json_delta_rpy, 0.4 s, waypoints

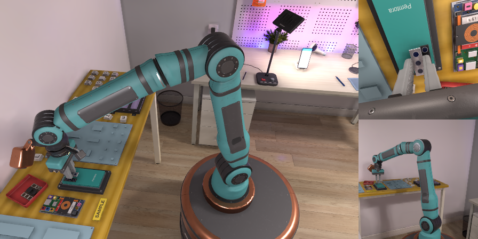R 606 376 53, 1 0 -100, -19 98 0, 16. Camera 63 769 809, 24 -70 -67, -95 -32 0

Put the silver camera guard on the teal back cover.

{"arm": {"position": {"x": -0.8, "y": 15.1, "z": -5.6}, "rotation": {"roll": 0.3, "pitch": 0.0, "yaw": 0.0}, "grip": 0.00}}
